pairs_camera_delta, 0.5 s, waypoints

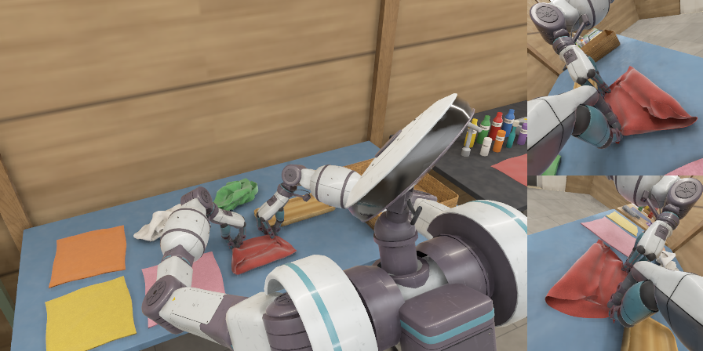R 33 223 1633, 7 83 55, -93 25 -26, 0, tips 21 48 153, 31 62 155, 6 61 153. L -112 258 1590, 2 84 54, -91 24 -33, 0, tips 23 -51 154, 29 -69 154, 8 -63 155. Base. Camera 1898, -4 -84 -55

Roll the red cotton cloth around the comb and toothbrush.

R: position x=+3 y=-10 z=-11 rotation rx=+4.8 ry=-1.1 rz=+2.0 thumb thumb_x=+5 thumb_y=+33 thumb_z=-16 index index_x=-3 index_y=-24 index_z=-11 middle middle_x=+1 middle_y=-8 middle_z=-4 | L: position x=+0 y=-10 z=-13 rotation rx=+4.6 ry=-1.0 rz=+1.2 thumb thumb_x=+3 thumb_y=-35 thumb_z=-17 index index_x=+0 index_y=+21 index_z=-9 middle middle_x=-1 middle_y=+12 middle_z=-7
